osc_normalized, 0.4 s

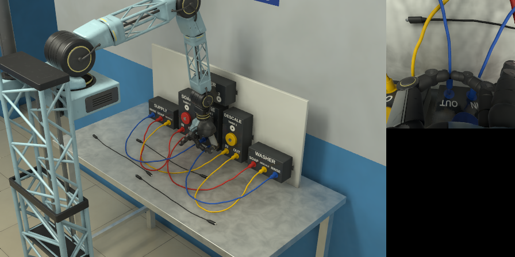R 682 -50 63, 8 0 -100, -7 100 0, 1, tips 0 -15 158, 30 120 162, 0 10 161, -30 118 163. Camera -898 -1564 1382, 62 62 -48, 71 -71 0

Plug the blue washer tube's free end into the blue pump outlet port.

[0.016, 0.028, 0.025, 0.000, -0.086, 0.000, 0.99, 0.000, 0.012, -0.012, 0.000, 0.000, 0.000, 0.000, -0.025, -0.018, 0.000, -0.006, 0.003]
